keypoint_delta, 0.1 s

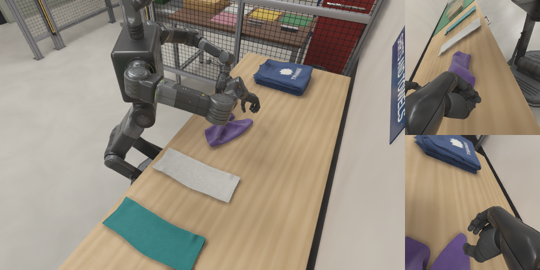R 247 869 1034, 0 100 0, 92 0 39, 26, tips 15 26 124, 21 67 125, 4 68 126, -13 68 122, -28 70 109. L 95 886 1175, 0 100 0, 24 0 97, 0, tips 14 -51 120, 25 -48 124, 3 -50 125, -13 -51 122, -28 -53 109. Base. Camera 1761, 0 72 69, 100 0 0

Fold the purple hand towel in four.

R497512501498500495506500499t500497500i500502500m500502500r500502500l501502500 L500500500506500520495500479t495527503i502478504m499484502r500483501l499484501 B500500500
